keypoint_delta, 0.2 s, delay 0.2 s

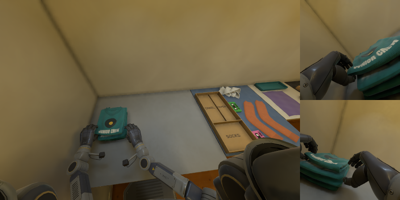R -155 652 277, -57 62 53, -9 -70 71, 45, tips 15 17 125, 21 77 126, 4 77 125, -12 77 121, -27 80 109. L -368 655 289, -12 72 68, 9 69 -72, 27, tips 15 -24 125, 21 -68 125, 4 -66 126, -13 -68 122, -27 -72 109. Base. Camera 741, 0 76 65, 100 0 0

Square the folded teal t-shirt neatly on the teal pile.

R496497485501504497500497504t500500500i500500500r500501500l500500500 L500500500498489511501511489t500492500i500508500m500510500r500509500l500508500 B500500500
